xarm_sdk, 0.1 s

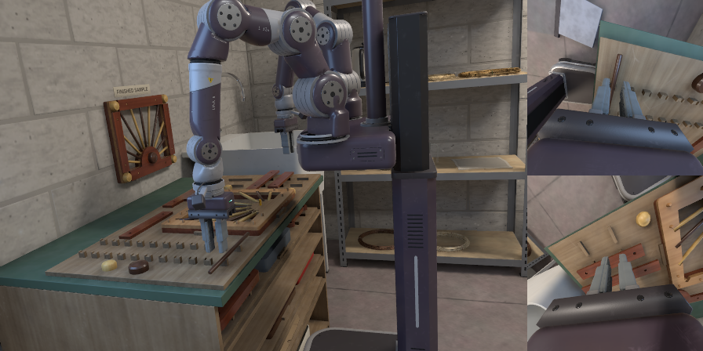R 285 -329 156, -1 1 -100, 29 96 1, 17. L 285 391 72, 1 0 -100, 100 -2 1, 21. Base. Camera -120 1217 435, 31 -92 -22, -95 -29 -10
right.set_servo_cartesian([285.0, -329.0, 156.1, 179.6, -0.6, 163.1])
right.set_gripper_position(157)
left.set_servo_cartesian([285.0, 390.9, 72.5, 179.6, -0.1, 89.0])
left.set_gripper_position(193)
base.move(0.0, 0.0, 0.0)

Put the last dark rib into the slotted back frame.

right.set_servo_cartesian([285.2, -329.0, 156.0, 179.6, -0.6, 163.1])
left.set_servo_cartesian([284.5, 378.7, 71.0, 179.7, 0.0, 105.1])
base.move(-0.1, 0.0, 0.0)
